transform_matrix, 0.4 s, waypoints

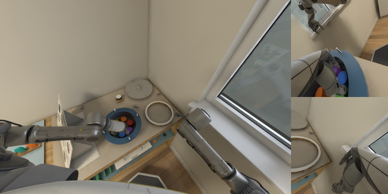R 501 -205 1013, 0 0 -100, 93 -37 0, 42, tips 12 11 134, 16 91 135, 7 47 80, -11 44 71. L 396 212 912, 9 2 -100, -22 98 0, 38, tips 13 -14 134, 16 -89 135, 6 -47 80, -11 -43 71. Base. Camera 131 12 1628, 65 9 -76, 14 -99 0
right matrix: 0.365 0.931 -0.001 0.501 0.931 -0.365 -0.002 -0.205 -0.002 0.000 -1.000 1.013; gripper: 0.042; thumb: 0.012 0.011 0.134; index: 0.016 0.091 0.135; middle: 0.007 0.047 0.080; ring: -0.011 0.044 0.071
left matrix: -0.972 -0.218 0.091 0.396 -0.217 0.976 0.018 0.212 -0.092 -0.002 -0.996 0.912; gripper: 0.038; thumb: 0.013 -0.014 0.134; index: 0.016 -0.089 0.135; middle: 0.006 -0.047 0.080; ring: -0.011 -0.043 0.071
base: 0.000 0.000 0.000

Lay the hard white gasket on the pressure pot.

right matrix: 0.365 0.931 0.000 0.501 0.931 -0.365 -0.002 -0.205 -0.002 0.000 -1.000 1.013; index: 0.017 0.091 0.135; middle: 0.007 0.047 0.081; ring: -0.011 0.044 0.070
left matrix: -0.972 -0.218 0.090 0.396 -0.217 0.976 0.018 0.211 -0.091 -0.002 -0.996 0.961; gripper: 0.042; thumb: 0.012 -0.011 0.134; index: 0.016 -0.091 0.135; ring: -0.011 -0.044 0.071
